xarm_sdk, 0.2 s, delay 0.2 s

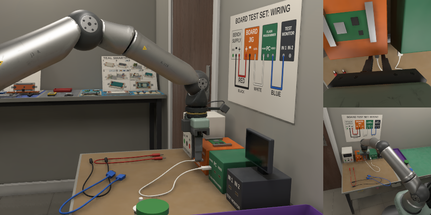R 281 -626 59, -3 -1 -100, -100 2 3, 24. Camera -654 -332 365, 97 -19 -16, -19 -98 0
arm.set_servo_cartesian([280.6, -625.7, 59.1, 178.1, -0.6, -90.9])
arm.set_gripper_position(185)

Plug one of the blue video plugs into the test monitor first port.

arm.set_servo_cartesian([282.0, -564.5, 93.4, 178.2, -0.7, -82.1])
arm.set_gripper_position(216)
